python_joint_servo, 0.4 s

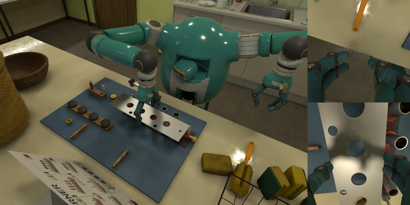R joints 101 53 -67 97 -79 97 85, 465 -111 141, -3 1 -100, -96 29 3, 84, tips 0 -52 146, 12 49 147, -12 49 147. L joints 126 103 -94 130 -64 92 -37, 319 314 190, 0 0 -100, 3 -100 0, 32, tips 0 25 145, 12 -24 147, -12 -24 147. Torso joints 468. Base. Camera 970 66 683, -71 -21 -67, -31 95 2
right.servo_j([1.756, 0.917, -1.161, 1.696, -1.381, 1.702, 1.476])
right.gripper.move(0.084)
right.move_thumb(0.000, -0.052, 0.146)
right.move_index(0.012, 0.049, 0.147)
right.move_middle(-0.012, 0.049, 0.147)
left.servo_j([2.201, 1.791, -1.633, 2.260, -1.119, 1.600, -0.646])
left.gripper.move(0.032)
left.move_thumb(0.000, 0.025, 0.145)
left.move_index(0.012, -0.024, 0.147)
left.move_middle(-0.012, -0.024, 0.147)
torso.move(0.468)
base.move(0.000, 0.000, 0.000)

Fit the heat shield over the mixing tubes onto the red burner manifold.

right.servo_j([1.754, 0.936, -1.146, 1.831, -1.356, 1.689, 1.594])
right.gripper.move(0.070)
right.move_thumb(0.000, -0.014, 0.138)
right.move_index(0.012, 0.016, 0.142)
right.move_middle(-0.012, 0.018, 0.142)
